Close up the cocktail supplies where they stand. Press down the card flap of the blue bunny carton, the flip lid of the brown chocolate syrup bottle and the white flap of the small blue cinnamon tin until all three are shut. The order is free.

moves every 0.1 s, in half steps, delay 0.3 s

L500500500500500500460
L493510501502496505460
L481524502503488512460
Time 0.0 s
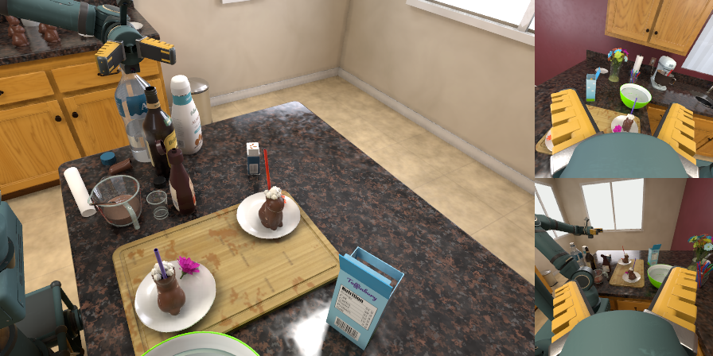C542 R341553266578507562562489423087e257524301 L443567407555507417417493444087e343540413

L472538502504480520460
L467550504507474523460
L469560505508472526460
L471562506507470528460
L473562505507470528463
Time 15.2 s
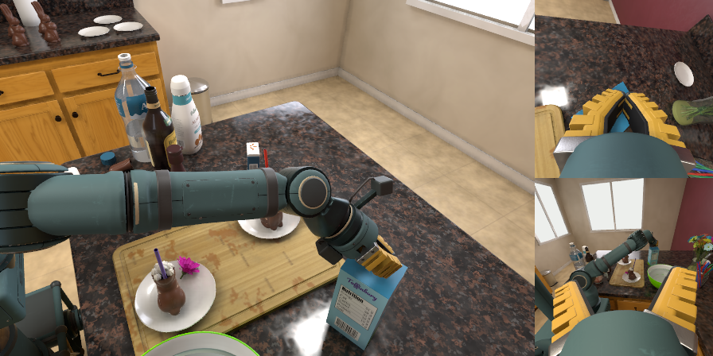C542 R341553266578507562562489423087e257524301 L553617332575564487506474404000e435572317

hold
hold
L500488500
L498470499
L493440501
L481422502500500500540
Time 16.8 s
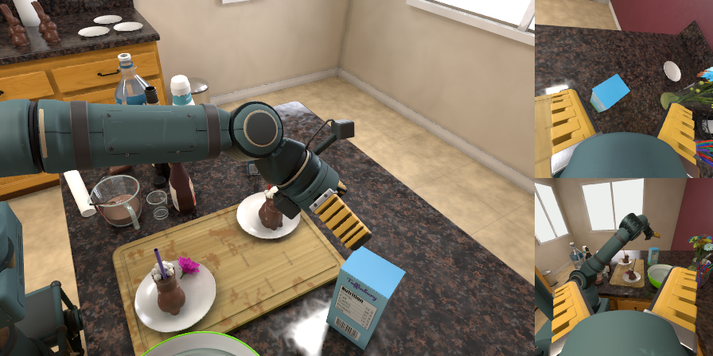C542 R341553266578507562563489423087e257524301 L533593335575565487506474404087e417550315

hold
hold
hold
hold
hold
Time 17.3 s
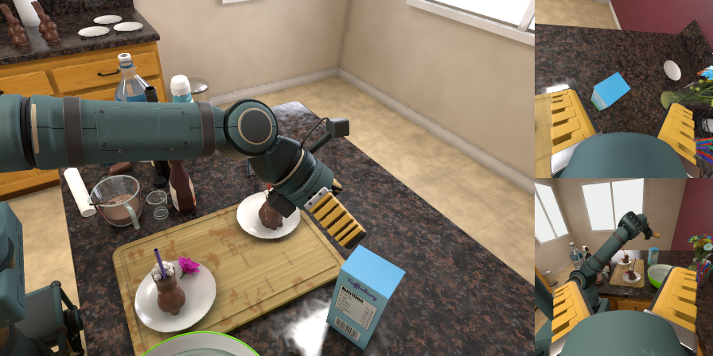C542 R341554266578507562562489423087e257524301 L533593335575564487506474404087e417550315

hold
hold
hold
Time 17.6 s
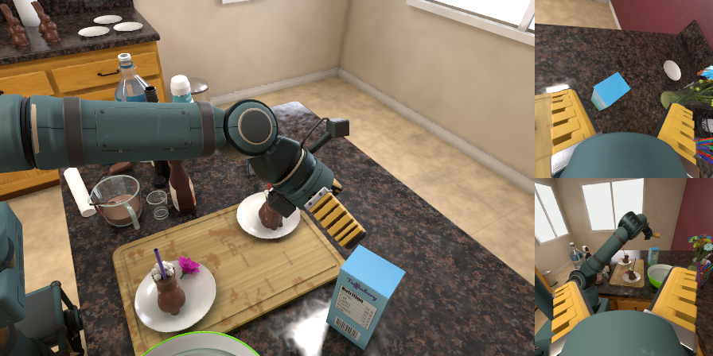C542 R341553266578507562562489423087e257524301 L533593335575565487506474404087e417550315

hold
hold
hold
hold
hold
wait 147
done
